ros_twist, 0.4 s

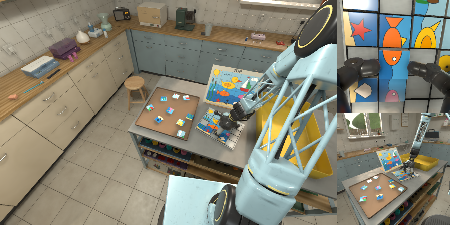R 576 -61 26, 18 17 -97, 87 -48 8, 41, tips 0 -33 158, 30 120 161, 0 32 161, -30 118 163. Base. Camera 15 214 843, 62 8 -78, 14 -99 0

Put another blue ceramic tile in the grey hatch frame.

twist: {linear: {x: 0.000, y: 0.005, z: -0.019}, angular: {x: 0.00, y: -0.01, z: -0.02}}
gripper: {position: 0.040}
thumb: {thumb_x: 0.000, thumb_y: -0.006, thumb_z: 0.002}
index: {index_x: 0.000, index_y: 0.000, index_z: 0.000}
middle: {middle_x: 0.000, middle_y: 0.007, middle_z: 0.001}
ring: {ring_x: 0.000, ring_y: -0.002, ring_z: 0.002}
cmd_vel: {linear: {x: 0.000, y: 0.000}, angular: {z: 0.000}}
